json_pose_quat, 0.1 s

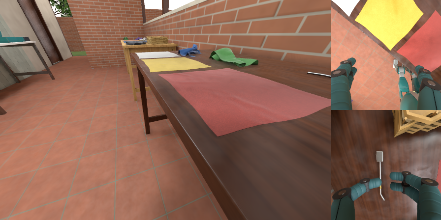R 647 -221 70, 1 0 -100, -75 66 0, 15, tips 0 -17 130, 12 15 131, -12 15 131. L 462 340 226, 0 0 -100, 0 -100 0, 126, tips 0 75 145, 12 -74 147, -12 -74 147. Base. Head 34 34. Camera 166 50 108, 68 47 -56, 57 -82 0
{"right": {"position": [0.647, -0.221, 0.070], "rotation": [0.004, -0.413, 0.911, 0.000], "gripper": 0.015, "thumb": [0.000, -0.017, 0.130], "index": [0.012, 0.015, 0.131], "middle": [-0.012, 0.015, 0.131]}, "left": {"position": [0.462, 0.340, 0.226], "rotation": [0.001, 1.000, 0.001, 0.000], "gripper": 0.126, "thumb": [0.000, 0.075, 0.145], "index": [0.012, -0.074, 0.147], "middle": [-0.012, -0.074, 0.147]}, "base": [0.000, 0.000, 0.000], "head": [0.602, 0.600]}

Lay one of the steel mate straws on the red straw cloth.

{"right": {"position": [0.636, -0.241, 0.062], "rotation": [0.004, -0.397, 0.918, 0.000], "gripper": 0.030, "thumb": [0.000, -0.024, 0.131], "index": [0.012, 0.023, 0.131], "middle": [-0.012, 0.023, 0.131]}, "head": [0.601, 0.598]}
